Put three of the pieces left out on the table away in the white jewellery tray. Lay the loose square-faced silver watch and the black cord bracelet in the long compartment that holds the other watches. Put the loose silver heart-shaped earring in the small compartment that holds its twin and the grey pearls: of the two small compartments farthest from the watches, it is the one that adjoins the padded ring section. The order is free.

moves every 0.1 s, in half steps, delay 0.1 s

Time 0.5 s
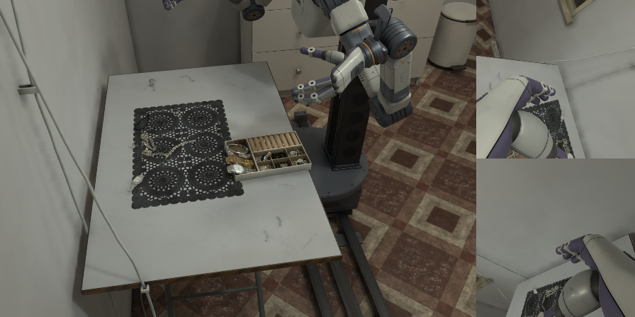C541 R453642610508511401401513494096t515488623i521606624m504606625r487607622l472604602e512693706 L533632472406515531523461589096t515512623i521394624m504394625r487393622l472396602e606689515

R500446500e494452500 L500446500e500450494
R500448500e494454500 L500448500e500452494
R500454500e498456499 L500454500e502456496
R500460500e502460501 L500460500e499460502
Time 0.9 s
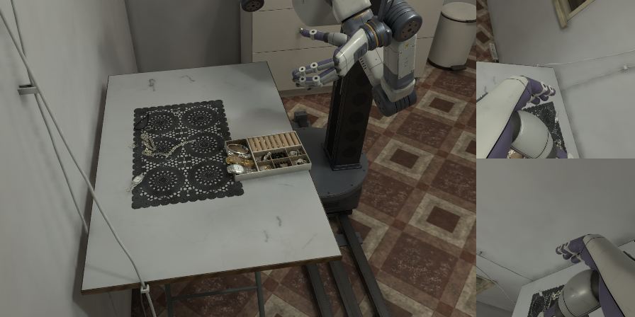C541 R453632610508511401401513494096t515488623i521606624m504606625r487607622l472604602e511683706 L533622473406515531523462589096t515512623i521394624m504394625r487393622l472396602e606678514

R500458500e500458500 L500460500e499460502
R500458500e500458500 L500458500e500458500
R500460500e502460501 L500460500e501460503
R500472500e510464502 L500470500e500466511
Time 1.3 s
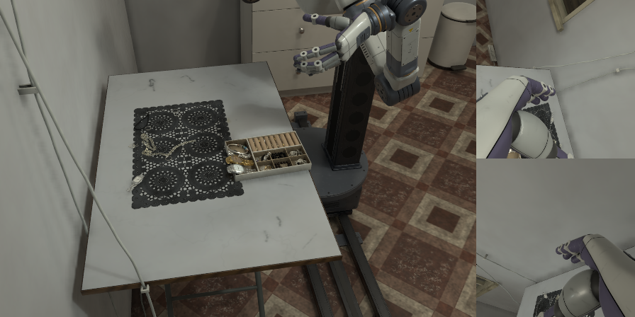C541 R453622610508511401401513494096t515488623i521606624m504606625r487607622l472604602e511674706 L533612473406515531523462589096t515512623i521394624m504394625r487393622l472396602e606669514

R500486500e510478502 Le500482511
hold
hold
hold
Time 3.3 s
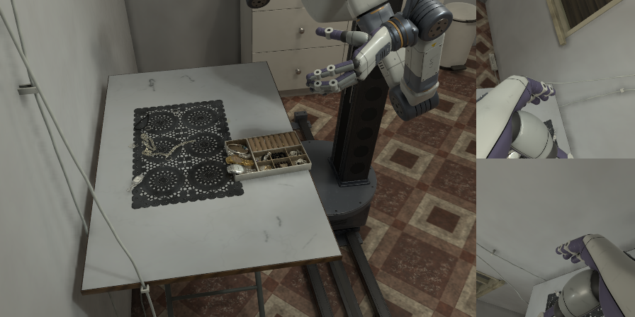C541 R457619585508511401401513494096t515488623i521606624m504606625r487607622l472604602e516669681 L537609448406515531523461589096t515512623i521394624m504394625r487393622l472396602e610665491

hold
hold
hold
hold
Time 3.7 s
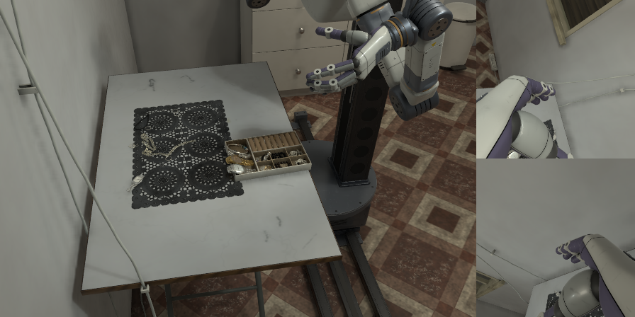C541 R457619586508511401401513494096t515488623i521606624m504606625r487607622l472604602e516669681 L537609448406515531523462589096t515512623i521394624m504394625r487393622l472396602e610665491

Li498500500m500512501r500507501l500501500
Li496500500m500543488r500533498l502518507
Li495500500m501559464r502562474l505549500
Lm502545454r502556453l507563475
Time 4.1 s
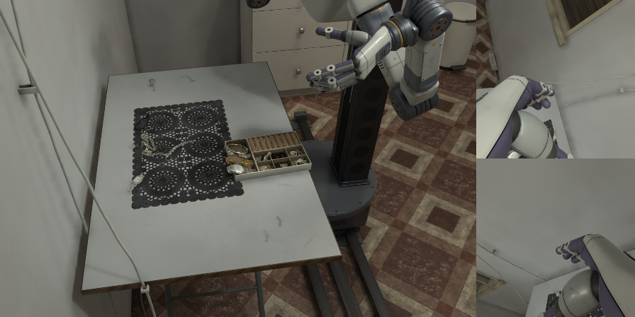C541 R457619586508511401401513494096t515488623i521606624m504606625r487607622l472604602e516669681 L537609448406515531523462589089t515512623i518395624m504423621r487414622l473406607e610665491

Li498500500m502521464r503532451l505545455
Lm501505484l503517458
Lm501502493r500501490l500501479
Lm500500496l501500496
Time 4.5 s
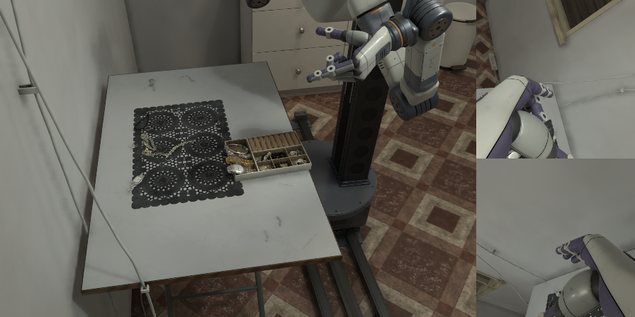C541 R457619586508511401401513494096t515488623i521606624m504606625r487607622l472604602e516669681 L537609448406515531523462589072t515512623i516395624m506456578r490460570l478461564e610665491

L496504500497502501500t500490501i499510501m500500497r500499496l501500497
L488510502492504503500t500488501i499511501
L480518502484508506500t500487501i500513501
L468528504477514508500t500490497i500513491
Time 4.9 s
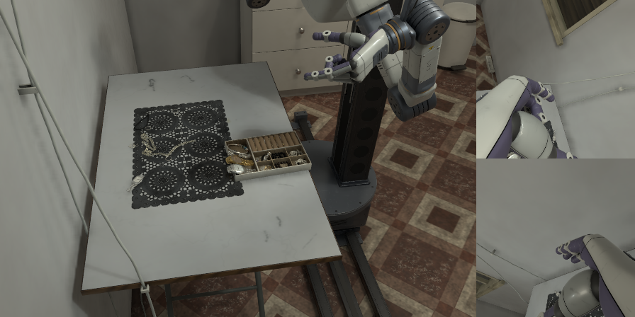C541 R457619586508511401401513494096t515488623i521606624m504606625r487607622l472604602e516669681 L535610448406515532526466590057t515502624i515405625m506456575r490460566l479461560e609666492

L462536504470516509500t500489490i500513486
L457538504468516510500t501487483i501511483
L456538506468516509500t501490486i502509490
L456538506466514508500t501489491i502510496
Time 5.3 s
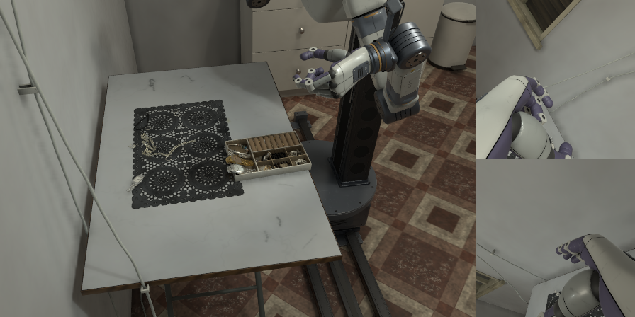C541 R457619586508511401401513494096t515488623i521606624m504606625r487607622l472604602e516669681 L527618449410516540538488592033t516487612i516421610m506456575r490460566l479461559e602673498

L456538506466514508500t500494499i499500500
L455538505466514508500t500492497i501506497m500500498r500500498l500499499
L454538507465514507500t500497499i500504500m500500499r501500500l500499500
L454540507465514507500
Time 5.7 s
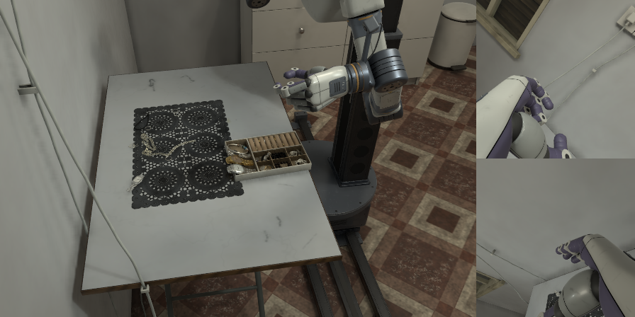C541 R457619586508511401401513494096t515488623i521606624m504606625r487607622l472604602e516669681 L517626451413522545548513587021t517478607i517428607m506456574r490460565l479461559e595678503

L456538508465512505500m500500501r500500501l500500501
L454540507464512503500t500499499i500503499
L453540509464512503500t501491497i502509496m500500498r499500498l500500498
L451542508464512503500t500498500i500499500m500500501r499500500l500501500
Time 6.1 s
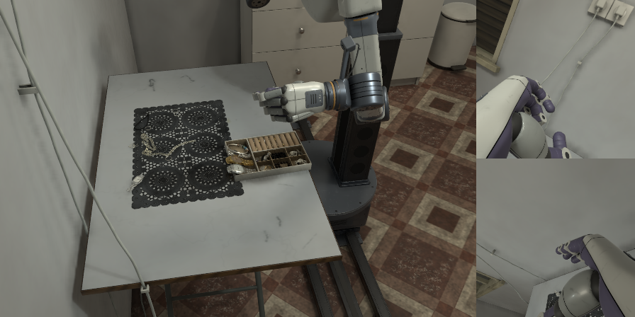C541 R457619586508511401401513494096t515488623i521606624m504606625r487607622l472604602e516669681 L507635452417531546555536575017t517476606i517432607m506456574r490460566l479460560e589681506

L449542507462510502500m500500501r500500501
L449544509463510500500r500500501
L448544511464510498500
L446546510465510496500
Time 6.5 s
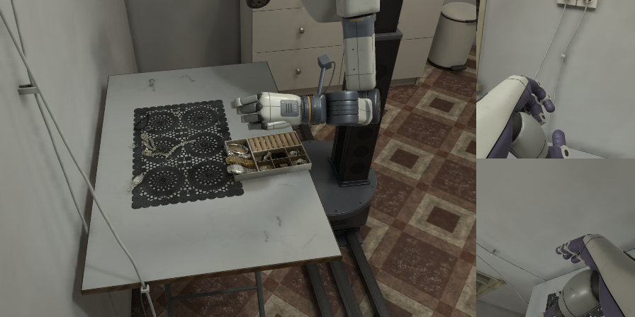C541 R456619586508511401401513494096t515488623i521606624m504606625r487607622l472604602e516669681 L498644454420541543560553560016t517474606i517431608m506457575r490460566l478461559e583682507

L444546509464510494500
L442548510464510492500
L441550512464510492500
L439550511465510490500
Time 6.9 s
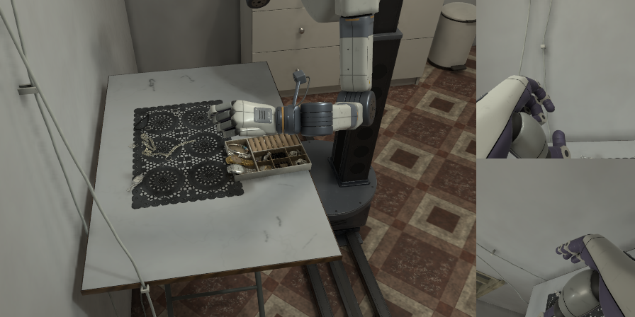C541 R457619586508511401401513494096t515488623i521606624m504606625r487607622l472604602e516669681 L484656456426557536567564537016t517475606i517431608m506457575r490460566l478461560e578682505

L437552511467510486500e471496486
L436552513468510484500
L434554514468510483500
L434552512470512479500
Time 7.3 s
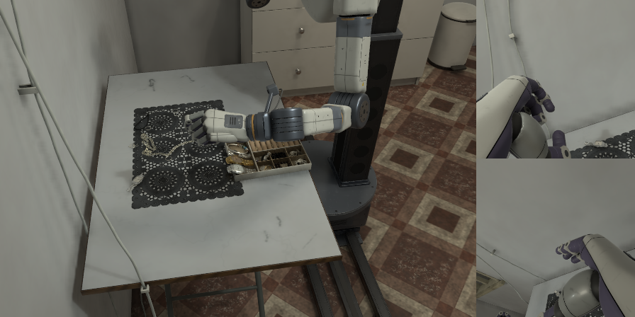C541 R456619586508511401401513494096t515488623i521606624m504606625r487607622l472604602e516669681 L471668458435572526576563515016t517475606i517431608m506457575r490460566l478461560e572681502

L437552511472514478500
L440550510475514477500
L439548511478514476500
L441544512478516474500
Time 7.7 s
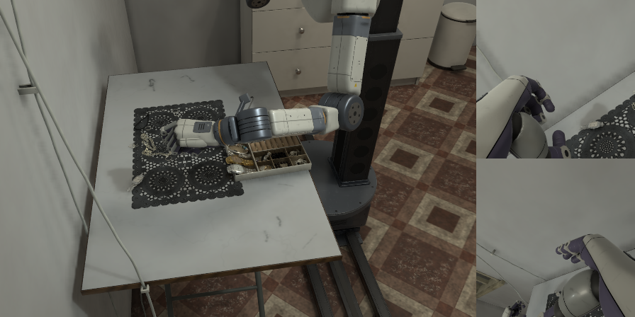C541 R457619586508511401401513494096t515488623i521606624m504606625r487607622l472604602e516669681 L458679460451586516586550495016t517475606i517431608m506457575r490460566l478461560e565677495

L442546510481516473500
L440548510483518473500
L434554512483520473500
L426560512485520472500
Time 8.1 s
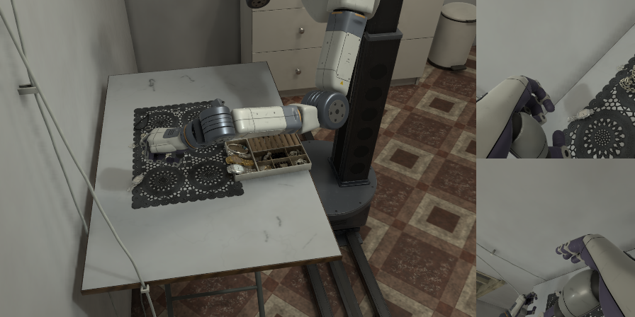C541 R457619586508511401401513494096t515488623i521606624m504606625r487607622l472604602e516669681 L446690462471595509593531478016t517475606i517431608m506457575r490460566l478461560e553671488

L424562512487520473500
L428558511488522476500
L442550510491520479500
L460534507494514484500
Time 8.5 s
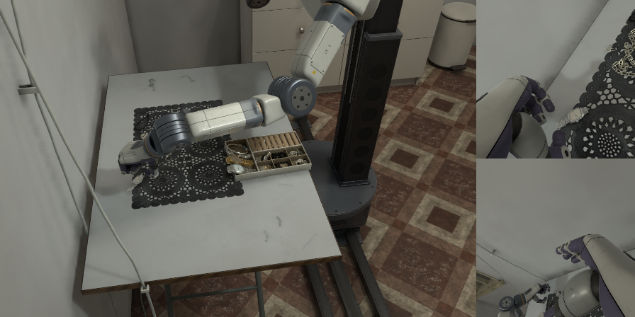C541 R456619586508511401401514494096t515488623i521606624m504606625r487607622l472604602e516669681 L431703464491600503591510461016t517475606i517431608m506457575r490460566l478461560e531659487

L479520504496508490500
hold
L497502501
hold
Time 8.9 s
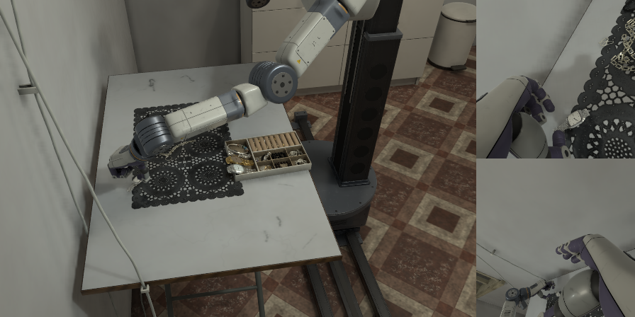C541 R457619586508511401401513494096t515488623i521606624m504606625r487607622l472604602e516669681 L427707465497600501590503456016t517475606i517431608m506457575r490460566l478461560e519650489

hold
L500514506
L500528511
L501532513
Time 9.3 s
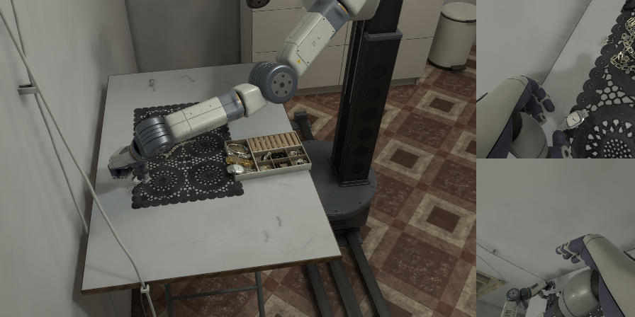C541 R457619586508511401401513494096t515488623i521606624m504606625r487607622l472604602e516669681 L427709466497600501590503456016t517475606i517431608m506457575r490460566l478461560e519650490

L501526509
L500522506500502500500
L499518502
L498514499
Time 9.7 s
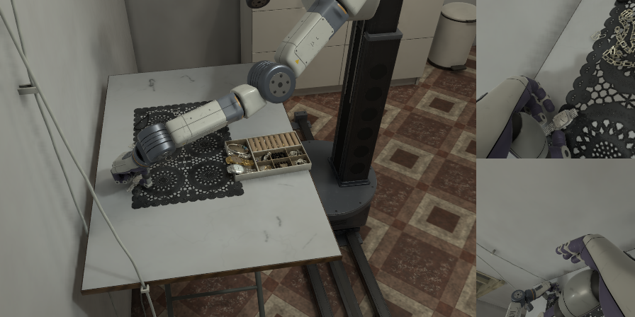C541 R457619586508511401401513494096t515488623i521606624m504606625r487607622l472604602e516669681 L427714468497600501589503455016t517475606i517431608m506457575r490460566l478461560e518651491

L500514500
L500508500
hold
hold
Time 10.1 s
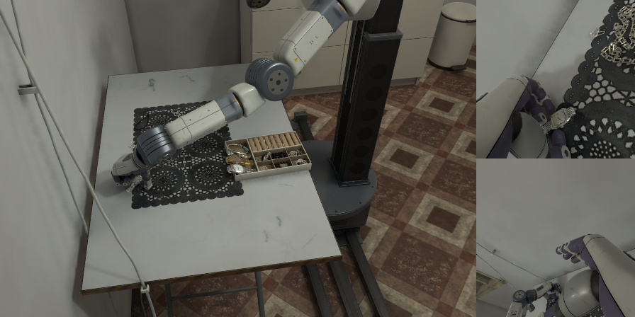C541 R457619586508511401401513494096t515488623i521606624m504606625r487607622l472604602e516669681 L427716468497600501589503455016t517475606i517431608m506457575r490460566l478461560e517650492

L500504500t501501501
L500502500t501496501i501505500
hold
Li500505500
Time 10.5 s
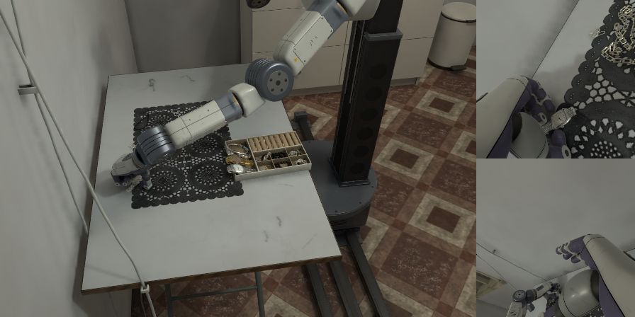C541 R457619586508511401401513494096t515488623i521606624m504606625r487607622l472604602e516669681 L427716468497600501589503455016t517475606i517431608m506457575r490460566l478461560e517650492

Lt500497500i500505500
Li500505500
Lt500498500i501505500
Lt499500500i500501499
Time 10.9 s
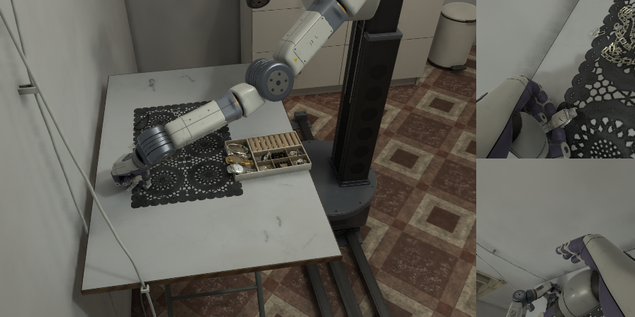C541 R457619586508511401401513494096t515488623i521606624m504606625r487607622l472604602e516669681 L427716468497600501589503455009t518471606i518438608m506457575r490460566l478461560e517650492

Lt500497499i501504498m500500498r500500498l501499499
Lt500495498i501505497m500500497r500500497l501499497
Li501505498m500500497
Lm500500497r500500497l501500497
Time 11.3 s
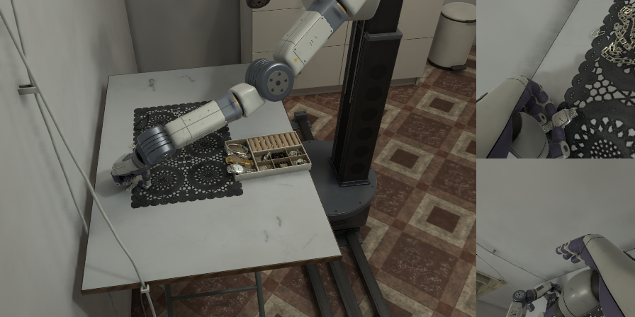C541 R457619586508511401401513494096t515488623i521606624m504606625r487607622l472604602e516669681 L427716468497600501589503455007t518470606i518439608m506456572r490460564l479461558e517650492

Lm500500497r500500497l500500498
Lm500500497l500500498
L500500500i501505498m500500497r500500497l500500498
L500494500
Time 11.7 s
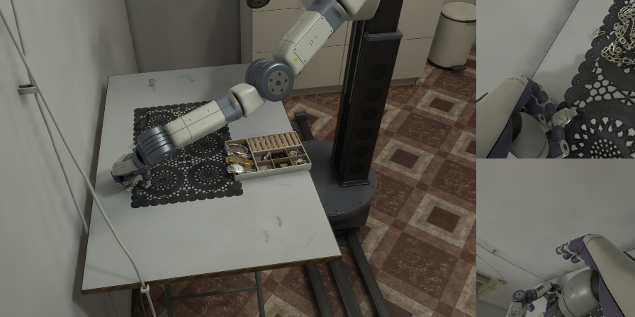C541 R457619586508511401401513494096t515488623i521606624m504606625r487607622l472604602e516669681 L427716468497600501589503455007t518469606i518439608m506456569r490460561l479460555e517650492

L500486500i501506498m500500497r500499498l501499498
L500474500498498504500
L502464501497496507500
L502444501496492514500m500499498r500499499l500499499
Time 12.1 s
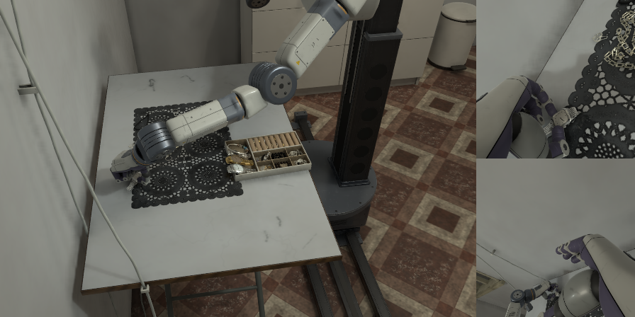C541 R456619586508511401401514494096t515488623i521606624m504606625r487607622l472604602e516669681 L427712468496600500590504456006t518469607i518439608m506456566r490459559l479459553e519652491

L504422502494486519500
L516408504493482523500
L531406513493480527500e578554500
L557428524495480528500
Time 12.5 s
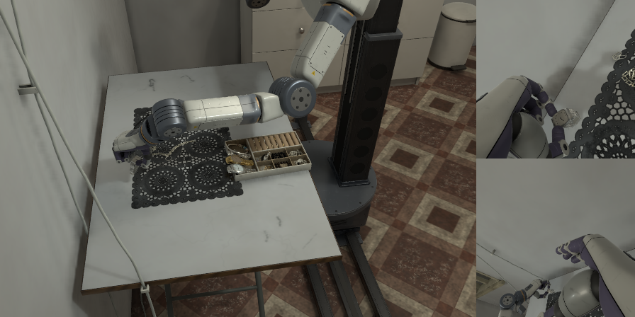C541 R456619586508511401401513494096t515488623i521606624m504606625r487607622l472604602e516669681 L428698468484599495592513464007t518469607i518439608m506455564r490459558l479459552e531661489

L581454534496480524500
L598480541499482519500
L601494540500482515500e615554541
L602502540502484510500e609546552
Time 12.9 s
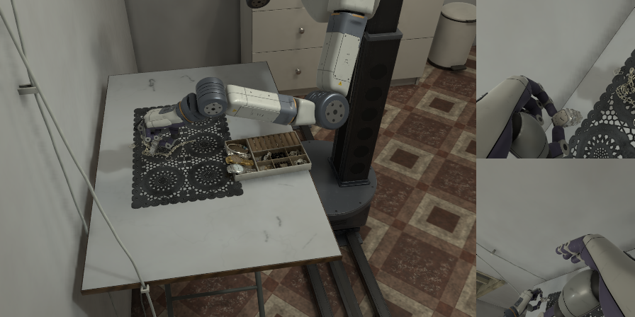C541 R457619586508511401401513494096t515488623i521606624m504606625r487607622l472604602e516669681 L446686475467593488593530478007t518469607i518439608m506455564r490459558l479459552e554674493

L602502540506484507500
L601502540507484503500
L601502540508484497500
L599502539509484493500
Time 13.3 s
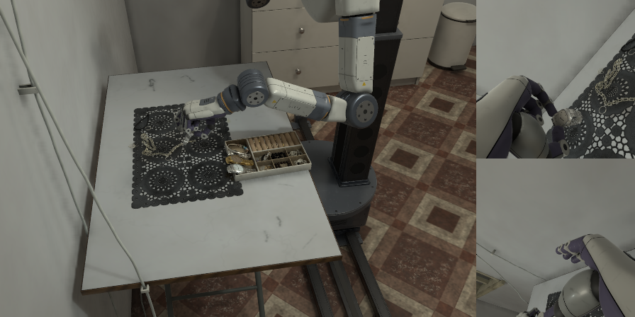C541 R456619586508511401401513494096t515488623i521606624m504606625r487607622l472604602e516669681 L465686483463592487593535489007t518469607i518439608m506455564r490459558l479459552e577682504

L599502539510482491500e573508563
L599504539512482488500e568504565
L593510536513482484500e572490541
L574536531515480480500e564484522
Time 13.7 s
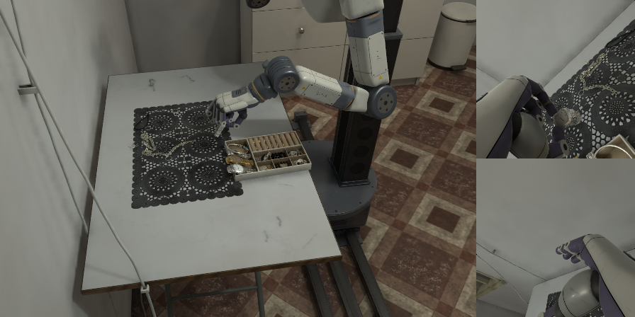C541 R456619586508511401401513494096t515488623i521606624m504606625r487607622l472604602e516669681 L489686493472595490596529506007t518469607i518439608m506455564r490459558l479459552e594683516

L548560520516482478500e546486510
L524566510511486483500e527488498
L507560503506492490500e512494496
L500550500502496494500
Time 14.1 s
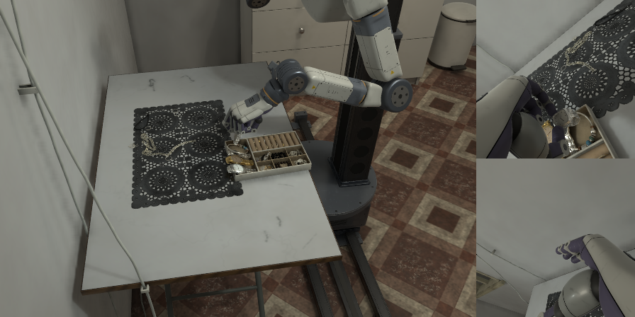C541 R456619586508511401401513494096t515488623i521606624m504606625r487607622l472604602e516669681 L498698496485599496597516519007t518469607i518439608m506455564r490459558l479459552e605680519

L500542500
L500538500
L500534500e510494496
L500520500e509492489
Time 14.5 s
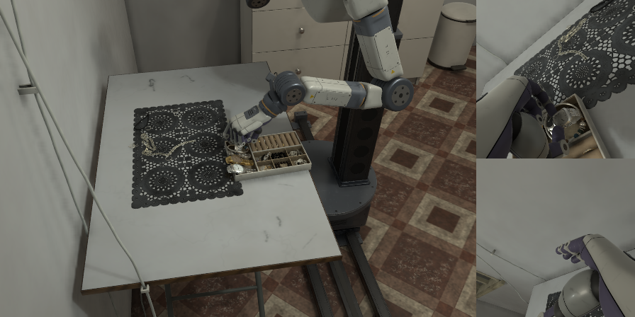C541 R457619586508511401401513494096t515488623i521606624m504606625r487607622l472604602e516669681 L498707497487599497597514521007t518469607i518439608m506455564r490459558l479459552e606680521

hold
hold
L500500500
hold
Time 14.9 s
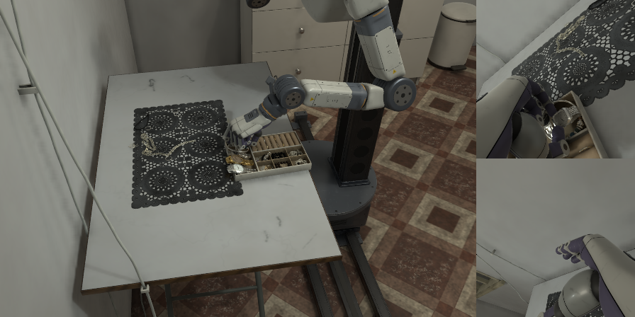C541 R457619586508511401401513494096t515488623i521606624m504606625r487607622l472604602e516669681 L498709496486599497597514520007t518469607i518439608m506455564r490459558l479459552e607679520

hold
hold
hold
Li500505498r500499499
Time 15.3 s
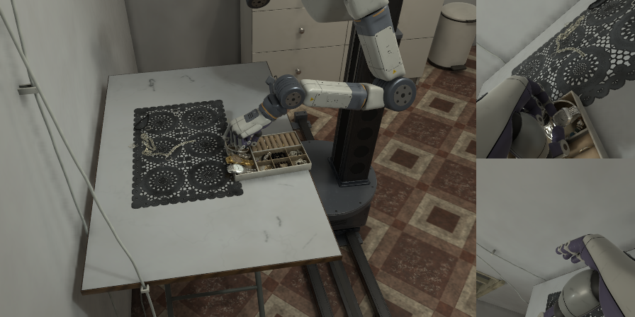C541 R457619586508511401401513494096t515488623i521606624m504606625r487607622l472604602e516669681 L498709496486599497597514520007t518469607i518439608m506455564r490459558l479459552e607679520

Lt500499499i500502499
Lt500501500i501500500r500501500
Lt500503500i500498500r500501501
Lt500505501i500496500
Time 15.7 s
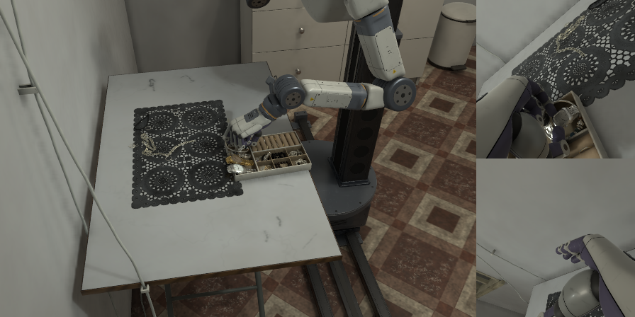C541 R457619586508511401401513494096t515488623i521606624m504606625r487607622l472604602e516669681 L498709496486599497597514520008t518470607i519439608m506455564r490459558l479459552e607679520

Lt500504500
Lt499501500i499496500m500501504r500500502l500501502
Lt499499499m500500506r500501504l500500503
Lm500500506l500501503
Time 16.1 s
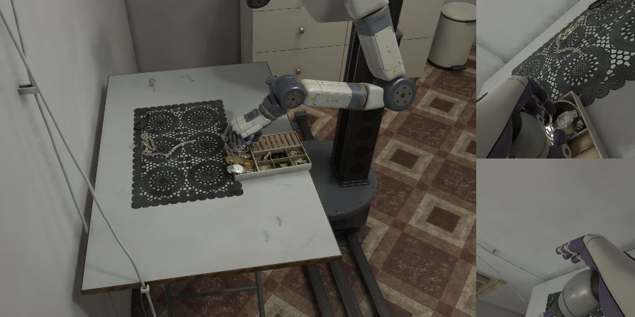C541 R457619586508511401401513494096t515488623i521606624m504606625r487607622l472604602e516669681 L498709496486599497597514520013t518474607i518435608m506456566r490459559l478459553e607679520

Lm500500506r500502503
Lr500500502l501502503
Lm500501503r500500502l501502503
Lr500500502
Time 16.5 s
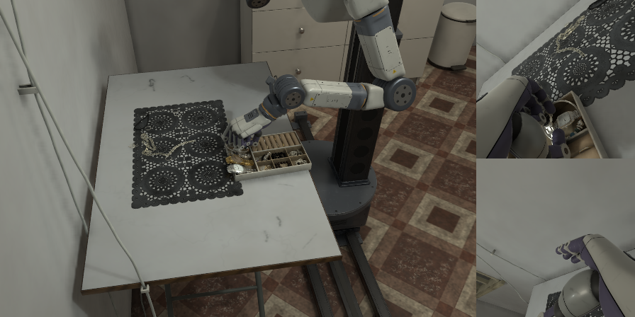C541 R457619586508511401401513494096t515488623i521606624m504606625r487607622l472604602e516669681 L498709496486599497597514520013t517473607i517434608m506456573r490460563l479461557e607679520

Lm500500501r500500502l500500502
hold
hold
Lr500499501l500500501
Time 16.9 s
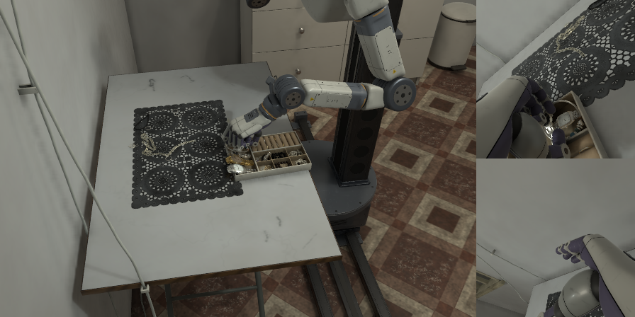C541 R457619586508511401401513494096t515488623i521606624m504606625r487607622l472604602e516669681 L498709496486599497597514520013t517473607i517434608m506457574r491460565l479461559e607679520

L498494499t500499500i500501500
L492478499500500504500t500497499i500503499m500500499r500499499l500500499
L480462500499502513500t500498500i500501500m500500501r499500500l500499500
L461458501496504524500t500497499i500503499m500500499r500500499l500500499
